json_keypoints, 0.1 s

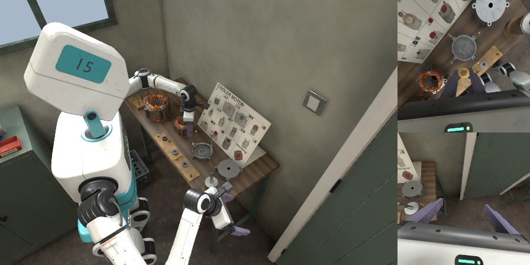R 489 -297 1021, 61 2 -79, 4 -100 0, 128. L 443 223 947, 0 0 -100, -33 -95 0, 33. Camera 243 -632 1891, 19 65 -73, 96 -28 0
{"right": {"points": [416.3, -299.9, 1116.5, 486.0, -223.0, 1021.1, 492.5, -370.9, 1021.5]}, "left": {"points": [443.3, 222.9, 1067.3, 434.2, 197.6, 947.4, 451.5, 247.7, 947.2]}}

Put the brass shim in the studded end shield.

{"right": {"points": [416.3, -300.0, 1116.5, 486.0, -223.0, 1021.1, 492.5, -370.9, 1021.4]}, "left": {"points": [480.1, 201.9, 1048.1, 471.4, 178.6, 928.1, 489.9, 225.4, 928.2]}}
